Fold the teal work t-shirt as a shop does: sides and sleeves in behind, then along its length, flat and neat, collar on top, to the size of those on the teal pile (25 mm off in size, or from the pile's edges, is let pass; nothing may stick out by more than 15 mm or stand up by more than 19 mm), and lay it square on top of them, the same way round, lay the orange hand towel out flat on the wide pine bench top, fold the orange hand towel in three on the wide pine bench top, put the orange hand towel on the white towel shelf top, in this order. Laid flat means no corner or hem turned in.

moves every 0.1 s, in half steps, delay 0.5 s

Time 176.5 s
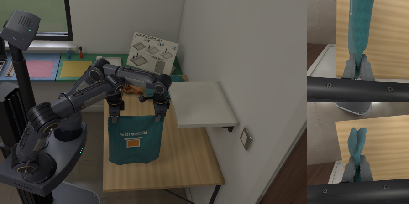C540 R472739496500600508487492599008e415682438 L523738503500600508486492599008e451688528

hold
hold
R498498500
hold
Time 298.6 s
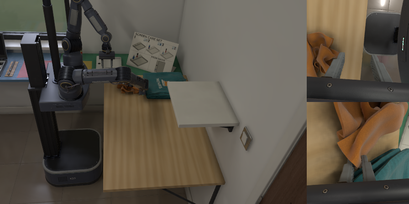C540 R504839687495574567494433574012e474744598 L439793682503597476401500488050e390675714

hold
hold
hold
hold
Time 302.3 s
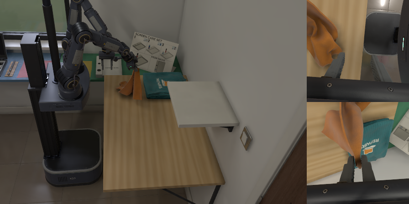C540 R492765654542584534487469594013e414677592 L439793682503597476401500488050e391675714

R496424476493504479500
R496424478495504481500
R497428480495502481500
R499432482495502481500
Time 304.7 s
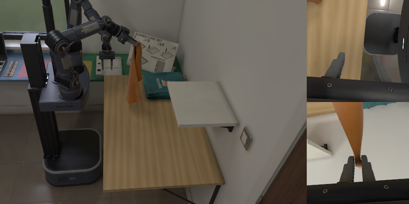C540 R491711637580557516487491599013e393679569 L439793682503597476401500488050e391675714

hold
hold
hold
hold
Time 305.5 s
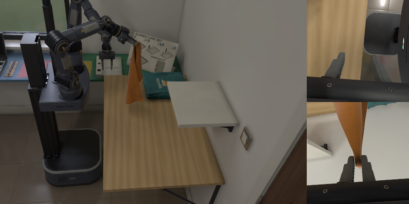C540 R491711637580557516487491599013e393679569 L439793682503597476401500488050e391675714

hold
hold
hold
hold
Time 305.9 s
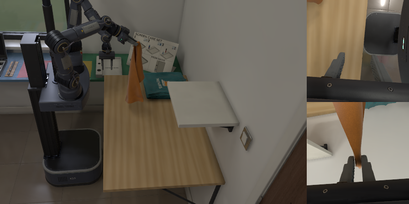C540 R491711637580557516487491599013e393679569 L439793682503597476401500488050e391675714

hold
hold
hold
hold
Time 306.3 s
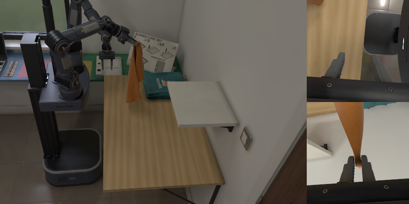C540 R491711637580557516487491599013e393679569 L439793682503597476401500488050e391675714

hold
hold
hold
hold
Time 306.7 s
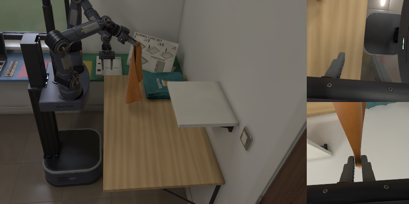C540 R491711637580557516487491599013e393679569 L439793682503597476401500488050e391675714

hold
hold
hold
hold
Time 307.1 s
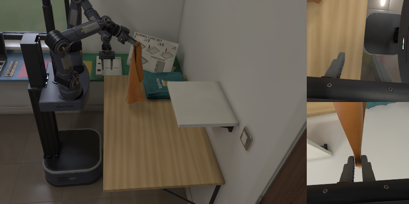C540 R491711637580557516487491599013e393679569 L439793682503597476401500488050e391675714

hold
hold
hold
hold
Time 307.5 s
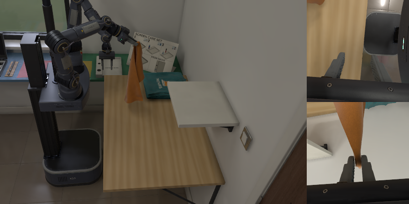C540 R491711637580557516487491599013e393679569 L439793682503597476401500488050e391675714

hold
hold
hold
hold
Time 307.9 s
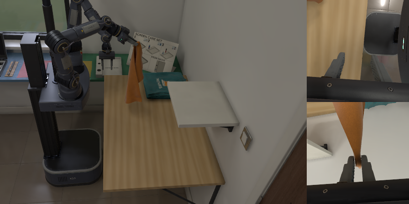C540 R491711637580557516487491599013e393679569 L439793682503597476401500488050e391675714

hold
hold
hold
hold
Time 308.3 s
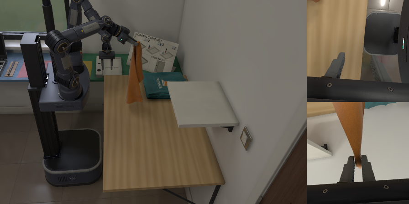C540 R491711637580557516487491599013e393679569 L439793682503597476401500488050e391675714

hold
hold
hold
hold
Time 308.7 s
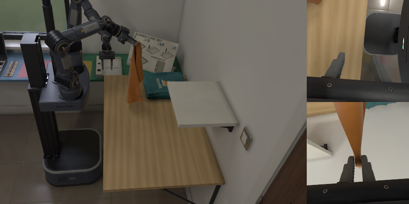C540 R491711637580557516487491599013e393679569 L439793682503597476401500488050e391675714

hold
hold
hold
hold
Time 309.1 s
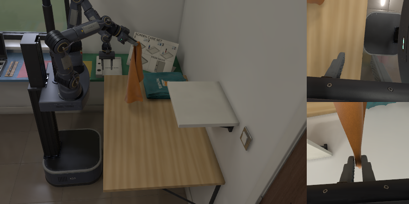C540 R491711637580557516487491599013e393679569 L439793682503597476401500488050e391675714

hold
hold
hold
hold
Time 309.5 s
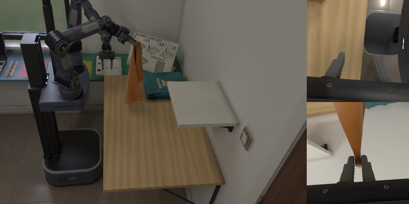C540 R491711637580557516487491599013e393679569 L439793682503597476401500488050e391675714

hold
hold
hold
hold
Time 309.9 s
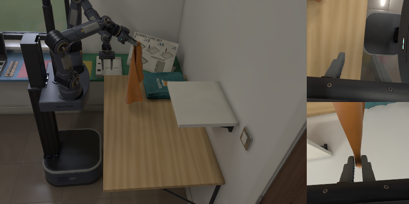C540 R491711637580557516487491599013e393679569 L439793682503597476401500488050e391675714

hold
hold
hold
hold
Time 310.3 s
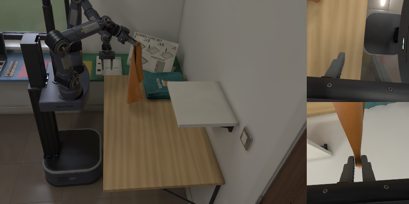C540 R491711637580557516487491599013e393679569 L439793682503597476401500488050e391675714

hold
hold
hold
hold
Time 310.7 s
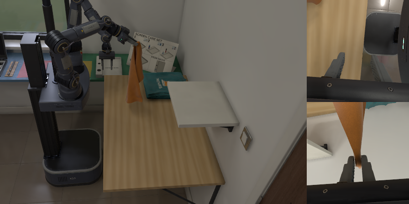C540 R491711637580557516487491599013e393679569 L439793682503597476401500488050e391675714

hold
hold
hold
L512494498491498497497
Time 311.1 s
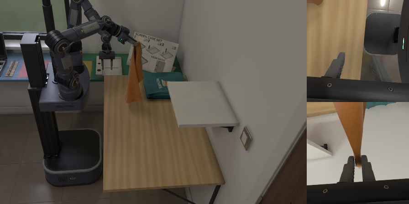C540 R491711637580557516487491599013e393679569 L439793682503597476401500488050e391675714

L526490496483498497500
L534486495477496496500
L536486494475496496500
L539484492473496494500
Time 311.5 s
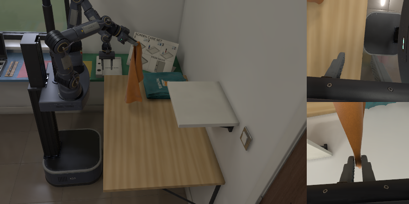C540 R491711637580557516487491599013e393679569 L439793682503597476401500488050e391675714

L543482491471496495496
L545482491469496495500
L547482488466494493500
L548482486465494494500
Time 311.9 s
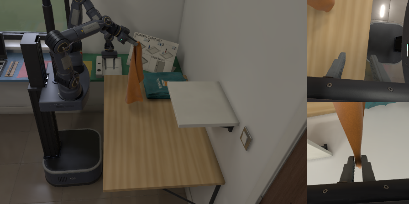C540 R491711637580557516487491599013e393679569 L445791681506593463401501485047e393676717

L550480486465494494496
L550480486464494492500
L550480484464494490500
L548482482464494490500
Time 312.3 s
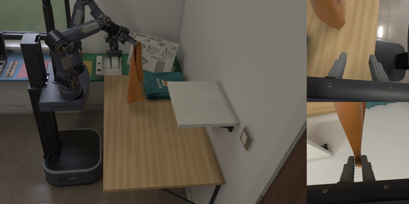C540 R491711637580557516487491599013e393679569 L457787679512580441402501481043e400680723

L548482482464494490496
L548482482466494489500
L545482480468494491500
L539484479470494491500
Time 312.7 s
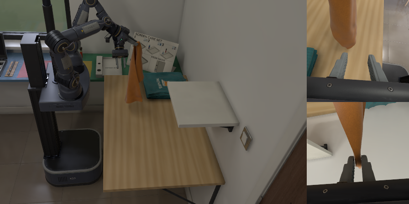C540 R491711637580557516487491599013e393679569 L468783676519561423403500477039e409685728

L537486480470494491500
L536486482470494493500
L532488483474496492496
L528490483476496492500
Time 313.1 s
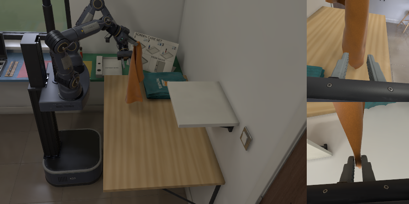C540 R491711637580557516487491599013e393679569 L479779672526538411404501473035e419693733

L524490486481496495500
L513494492489498498500
hold
hold
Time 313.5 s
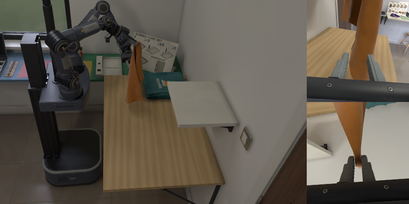C540 R491711637580557516487491599013e393679569 L487776667531516406405501469035e427702737

hold
hold
hold
L508476499504502501500
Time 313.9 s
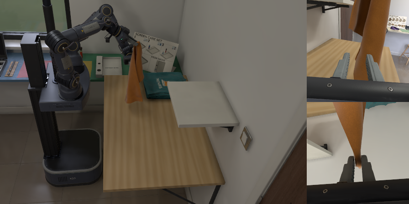C540 R491711637580557516487491599013e393679569 L491775666532507406405500468031e431706738

L520454499511506502500
L526442498514510502500
L525446494515510504497
L525450490517510505500
L522458484519512505500
L519472479517512503500
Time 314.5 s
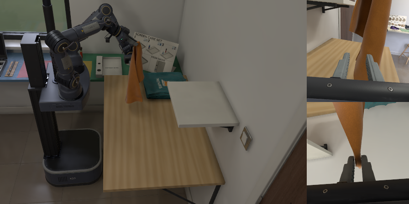C540 R491711637580557516487491599013e393679569 L493770666530511405405500470031e429703736

L516486473517512503497
L512498460512512502500
L510504448508510501500
L506510448504506501500
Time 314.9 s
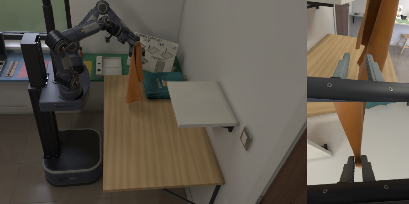C540 R491711637580557516487491599013e393679569 L498761664523522405403500477031e426698732

L503508457
L501510467
L500508478500500498497
L500506488
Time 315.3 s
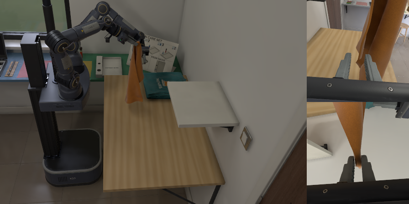C540 R491711637580557516487491599013e393679569 L502759655513533407401500487026e430697723

hold
L498498500
hold
hold
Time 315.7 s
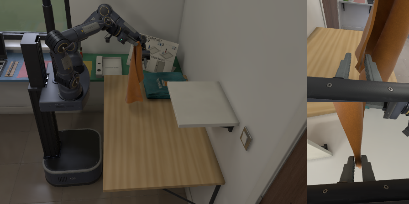C540 R491711637580557516487491599013e393679569 L503761647512534407401500488026e433699720

hold
hold
hold
hold
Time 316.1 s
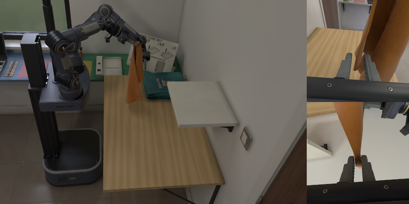C540 R491711637580557516487491599013e393679569 L503762647512534407401500488023e433699720

L496498501
hold
hold
hold
hold
L498500500500500500489
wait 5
L498498500500500500494
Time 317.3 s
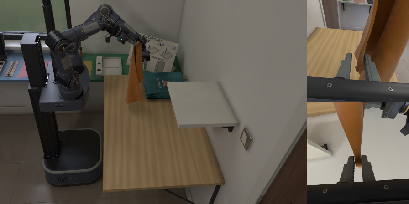C540 R491711637580557516487491599013e393679569 L503762647512534407401500488023e433699720

L498498500500500500494
hold
hold
hold
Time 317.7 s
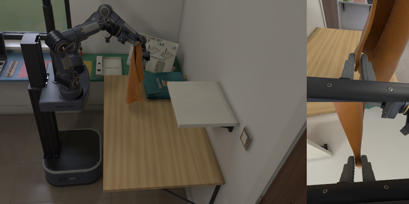C540 R491711637580557516487491599013e393679569 L503762647512534407401500488012e433699720

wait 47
B498499500
B493494499
B484487499
B474480499
B466473498
B460468497
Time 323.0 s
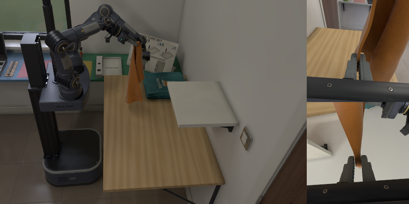C540 R491711637580557516487491599013e393679568 L503762647511534407401500488004e433699719

B454464496
B452462496
B451460497
B450460497
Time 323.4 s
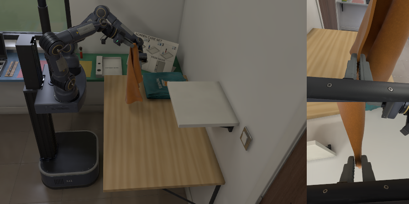C540 R482711627581557515487491599013e383680558 L494762637511534407401500488004e424699710

B454464496
B458466497
B465472498
B471477498
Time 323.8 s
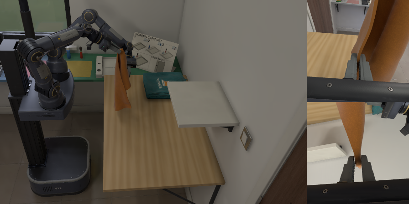C540 R464711606581557514488492599013e364679538 L476762616510534406401500489004e407699689

B481485498
B490492499
hold
L501500506
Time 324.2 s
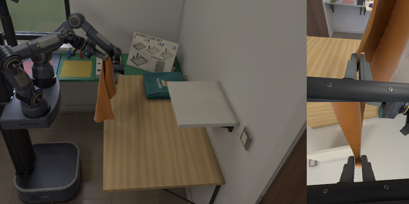C540 R447711587581557514489491599013e347679521 L459762597509534406400500490004e391699671

hold
hold
hold
hold
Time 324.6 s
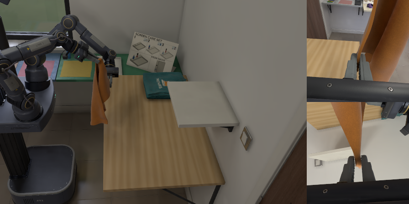C540 R442711582581557514490491599013e342679517 L455762591509534406400500490004e387699666

hold
hold
hold
hold
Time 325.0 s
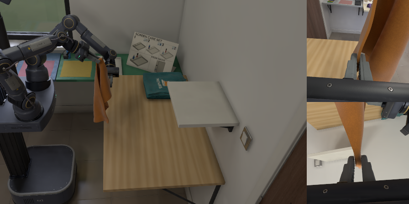C540 R442711582581557513490491599013e342679516 L455762592509534406400500491004e387699666

hold
hold
hold
hold
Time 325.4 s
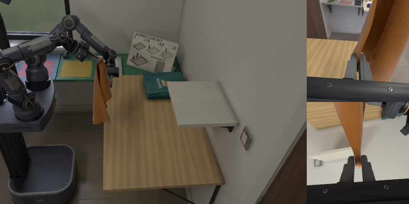C540 R443711582581557513490491599013e342679516 L455762592509534406400500491004e387699666

hold
hold
hold
hold
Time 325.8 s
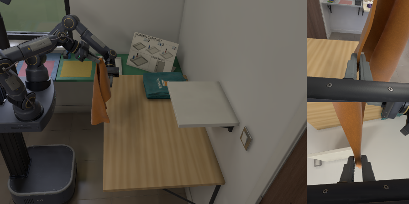C540 R443711582581557513490491599013e342679516 L455762592509534406400500491004e387699666

hold
hold
hold
hold
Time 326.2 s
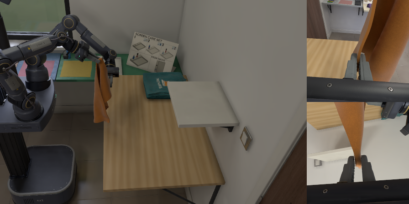C540 R443711582581557513490491599013e342679516 L455762592509534406400500491004e387699666

hold
hold
hold
hold
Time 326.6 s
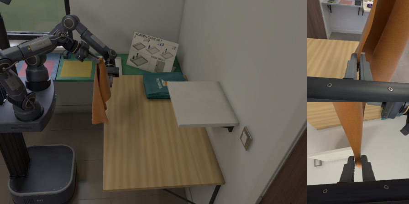C540 R443711582581557513490491599013e342679516 L455762592509534406400500491004e387699666

hold
hold
hold
hold
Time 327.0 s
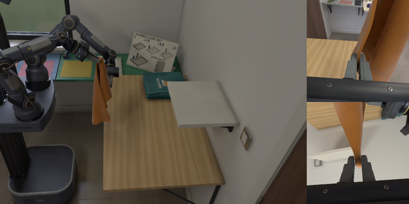C540 R443711582581557513490491599013e342679516 L455762592509534406400500491004e387699666

hold
hold
hold
hold
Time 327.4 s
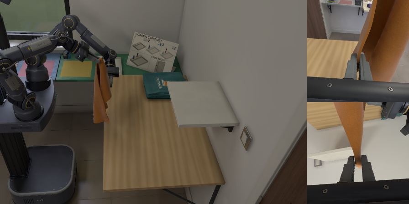C540 R443711582581557513490491599013e342679516 L455762592509534406400500491004e387699666

hold
hold
hold
hold
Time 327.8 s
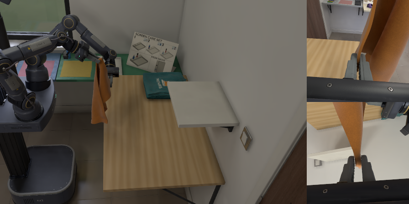C540 R443711582581557513490491599013e342679516 L455762592509534406400500491004e387699666

hold
hold
hold
hold
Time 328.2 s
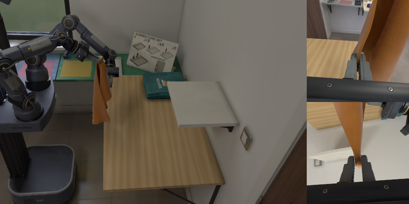C540 R443711582581557513490491599013e342679516 L455762592509534406400500491004e387699666

R498506500501502504500 L493500507504500499500
R500516498503504508500 L488504516506500501500
R502522498503504508500 L485504521508500501500
R502522498501502508500 L485506521508500501500
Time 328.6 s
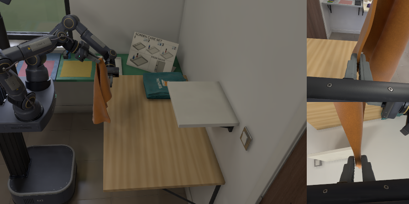C540 R443711582581557513490491599013e342679516 L455762592509534406400500491004e387699666

R502524498502504510500 L483504521510500500500
R502524498504504512500 L483506523510500500500
R502526498504504512500 L483506523510500500500
R500526498504504512500 L483506523511498502500
